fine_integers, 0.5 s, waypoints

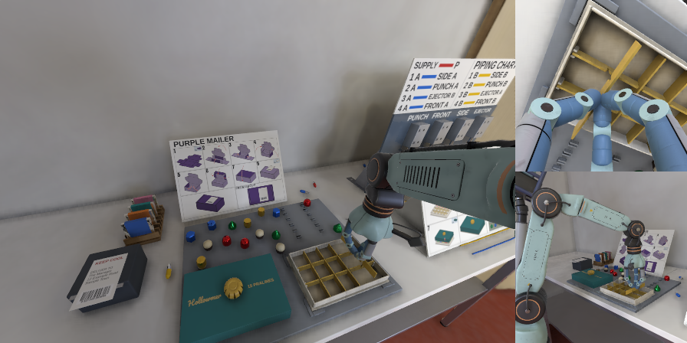R 407 -61 927, 0 1 -100, -29 96 1, 0, tips 0 -8 147, 6 5 146, -5 4 146. Base. Camera 88 210 1367, 86 0 -51, 0 -100 0
40698,-6135,92664,4555,-31063,-94,0,0,-831,14661,566,467,14578,-538,446,14600,0,0,0

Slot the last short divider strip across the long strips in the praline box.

40749,-6381,91435,4967,-31238,-178,881,0,860,13694,-1282,-722,13233,1062,-754,13400,12,0,0
